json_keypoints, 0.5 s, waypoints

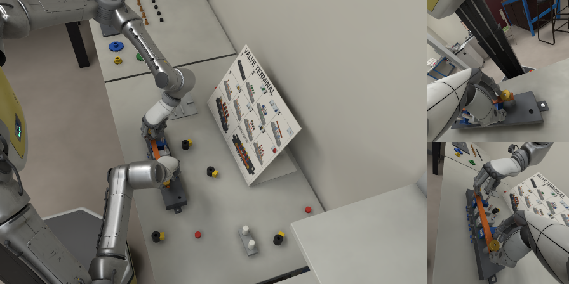R 476 -111 92, 1 -1 -100, 68 73 0, 31, tips 15 27 134, 25 74 136, 7 74 135, -11 43 71. L 495 95 91, 0 0 -100, 94 34 0, 32, tips 15 -28 134, 25 -77 136, 7 -74 135, -11 -43 71. Base. Camera 380 -796 1221, 21 56 -80, 95 -32 2
{"right": {"points": [475.3, -110.4, 212.3, 459.0, -129.9, 92.3, 493.4, -92.7, 92.3], "thumb": [14.7, 27.2, 134.2], "index": [25.4, 74.2, 135.7], "middle": [6.8, 74.0, 135.0], "ring": [-10.9, 43.4, 71.4]}, "left": {"points": [495.3, 95.1, 210.7, 519.4, 104.1, 90.7, 470.8, 86.4, 90.8], "thumb": [14.8, -27.9, 133.9], "index": [25.0, -77.4, 135.7], "middle": [7.0, -74.2, 135.1], "ring": [-10.8, -43.3, 71.3]}, "base": [0.0, 0.0, 0.000]}

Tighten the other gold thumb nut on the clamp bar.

{"right": {"points": [475.3, -108.6, 213.2, 458.7, -127.3, 93.2, 492.4, -90.2, 93.2], "thumb": [14.6, 27.5, 134.0], "index": [25.3, 73.7, 135.4], "middle": [6.9, 73.4, 135.0], "ring": [-10.9, 43.4, 71.8]}, "left": {"points": [475.8, 115.5, 210.4, 499.3, 124.2, 90.5, 453.2, 106.7, 90.4], "thumb": [14.6, -27.6, 134.5], "index": [25.9, -72.6, 135.0], "middle": [6.9, -72.9, 135.3], "ring": [-10.9, -43.2, 71.3]}, "base": [-0.1, 0.1, 0.000]}
